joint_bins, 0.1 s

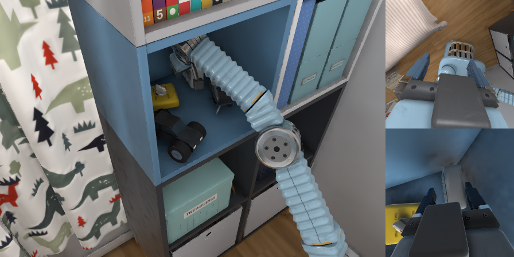R joints 28 27 20 32 -63 90 19, 490 -656 431, 10 -62 -78, -81 -50 31, 74. L joints -21 10 3 68 -20 109 19, 425 202 435, 0 0 -100, 0 -100 0, 94. Torso joints 235. Camera 342 143 979, 12 -70 -70, -98 -17 0

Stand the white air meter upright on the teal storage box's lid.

125 128 125 130 125 125 142 201 128 128 128 128 128 128 128 255 128
